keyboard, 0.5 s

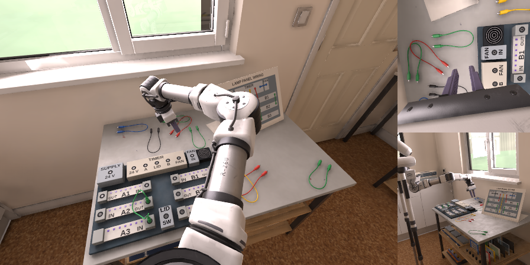R -101 534 594, 29 95 12, 42 -1 -91, 26. Base. Camera 671, 0 69 72, 100 0 0

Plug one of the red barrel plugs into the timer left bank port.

> d1 f43 w56 k2 q28 j2
